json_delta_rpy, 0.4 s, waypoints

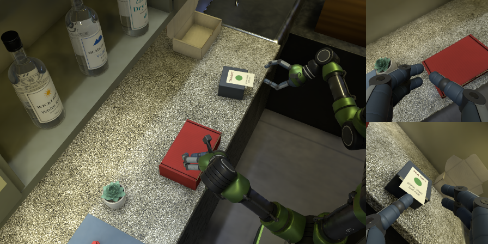R 436 -431 135, 97 7 -24, 24 -60 76, 43, tips 0 -30 146, 12 30 147, -12 30 147. L 553 119 237, 71 -25 -66, -54 -80 -28, 8, tips 0 12 144, 12 -13 145, -12 -13 145. Base. Camera 336 685 1287, 23 -53 -82, -92 -40 0

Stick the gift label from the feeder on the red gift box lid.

{"right": {"position": {"x": 0.7, "y": 0.5, "z": -1.7}, "rotation": {"roll": -0.9, "pitch": 0.0, "yaw": 0.1}, "grip": 0.33, "thumb": {"thumb_x": 0.0, "thumb_y": 1.4, "thumb_z": -0.5}, "index": {"index_x": 0.0, "index_y": -1.0, "index_z": 0.0}, "middle": {"middle_x": 0.0, "middle_y": -0.5, "middle_z": 0.0}}, "left": {"position": {"x": 0.4, "y": 0.5, "z": -0.3}, "rotation": {"roll": 0.0, "pitch": 0.1, "yaw": 0.0}, "grip": 0.12, "thumb": {"thumb_x": 0.0, "thumb_y": 4.5, "thumb_z": 2.1}, "index": {"index_x": 0.0, "index_y": -2.5, "index_z": 1.6}, "middle": {"middle_x": 0.0, "middle_y": -2.4, "middle_z": 1.7}}}
